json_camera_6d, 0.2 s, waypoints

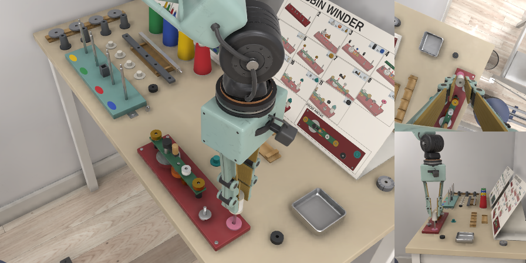R 75 119 821, 1 71 71, -66 54 -53, 27. Camera 1602, -1 -70 -71
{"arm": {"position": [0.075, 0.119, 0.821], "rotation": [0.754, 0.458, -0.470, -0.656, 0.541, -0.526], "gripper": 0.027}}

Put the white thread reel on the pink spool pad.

{"arm": {"position": [0.076, 0.146, 0.849], "rotation": [0.760, 0.456, -0.463, -0.650, 0.544, -0.531], "gripper": 0.018}}
